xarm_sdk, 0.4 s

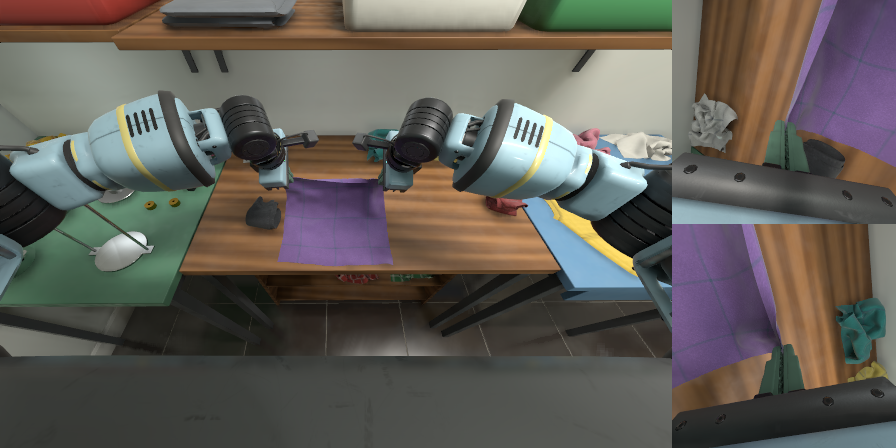R 608 -115 887, 45 9 -89, 89 -4 45, 2. L 612 119 889, 45 -8 -89, -89 -6 -45, 2. Base. Head 0 54. Camera 197 0 1270, 58 0 -81, 0 -100 0
right.set_servo_cartesian([607.7, -115.2, 887.2, 153.3, -5.4, 90.2])
right.set_gripper_position(17)
left.set_servo_cartesian([612.3, 118.7, 888.5, -153.2, -5.8, -89.3])
left.set_gripper_position(14)
base.move(0.0, 0.0, 0.0)
head.move(0.1, 54.4)

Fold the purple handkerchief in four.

right.set_servo_cartesian([574.8, -115.8, 895.0, 153.6, -5.5, 90.2])
right.set_gripper_position(0)
left.set_servo_cartesian([575.4, 118.2, 896.6, -153.7, -5.7, -89.3])
left.set_gripper_position(0)
head.move(0.0, 54.3)
